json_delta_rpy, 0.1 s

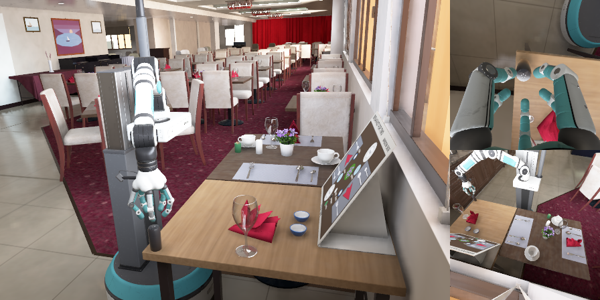R 350 -625 133, 0 0 -100, 74 68 0, 58, tips 0 -37 146, 35 -11 147, 21 30 146, -22 30 146, -35 -11 146. Base. Camera 885 -1552 659, -28 91 -30, 96 28 -4

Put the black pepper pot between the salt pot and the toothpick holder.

{"arm": {"position": {"x": 0.3, "y": -0.4, "z": -6.9}}}
